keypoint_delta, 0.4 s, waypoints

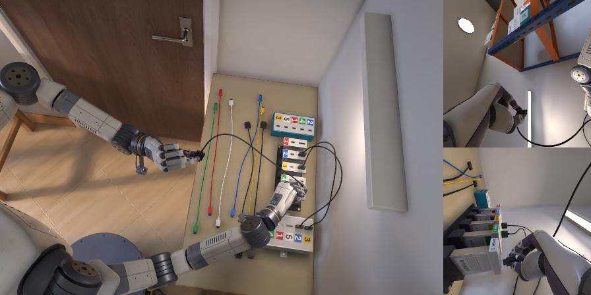R 302 1056 308, 85 49 21, 4 -45 89, 0, tips 13 38 124, 26 53 126, 4 53 127, -10 43 56, -22 41 51. L -39 844 342, 99 -5 10, -5 58 82, 0, tips 15 -37 124, 16 -55 126, 7 -45 63, -10 -43 56, -22 -42 51. Base. Camera 2000, 4 91 40, 100 -4 0

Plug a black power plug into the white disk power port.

R500501501499498503499502495t504526488i495486494m502485492r500500500l501499501 L500500500t503479491i504522490m500500500r500500500l500500500 B500500500
